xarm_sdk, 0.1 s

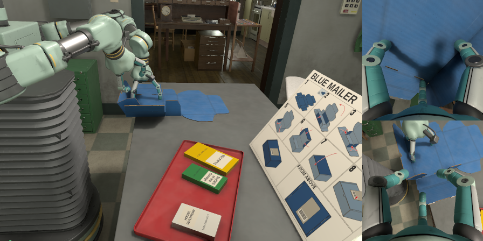R 487 -150 1015, 18 64 -74, 74 -59 -33, 66, tips 0 -41 147, 36 21 147, -35 20 146. L 518 55 855, 0 0 -100, -50 -86 0, 138, tips 0 77 147, 66 -38 146, -67 -39 146. Base. Camera 582 -1014 1308, 9 88 -47, 100 -8 4
right.set_servo_cartesian([487.4, -150.0, 1014.7, -155.9, -35.4, 36.7])
right.set_gripper_position(394)
right.move_thumb(0.0, -40.8, 146.5)
right.move_index(35.8, 20.5, 146.7)
right.move_middle(-35.3, 20.2, 146.2)
left.set_servo_cartesian([517.9, 54.8, 855.3, -180.0, -0.1, -30.3])
left.set_gripper_position(823)
left.move_thumb(0.0, 76.7, 146.5)
left.move_index(66.3, -38.2, 146.4)
left.move_middle(-66.7, -38.6, 146.2)
base.move(0.0, 0.0, 0.0)

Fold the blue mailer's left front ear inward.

right.set_servo_cartesian([490.3, -145.9, 1012.1, -157.7, -34.0, 38.2])
right.set_gripper_position(454)
right.move_thumb(0.0, -48.8, 146.5)
right.move_index(42.8, 24.5, 146.7)
right.move_middle(-42.2, 24.2, 146.2)
left.set_servo_cartesian([516.9, 54.7, 846.1, -180.1, -0.1, -30.6])
left.set_gripper_position(734)
left.move_thumb(0.0, 69.2, 148.5)
left.move_index(62.3, -32.2, 148.4)
left.move_middle(-54.7, -27.7, 150.1)
base.move(0.0, -0.1, 0.0)
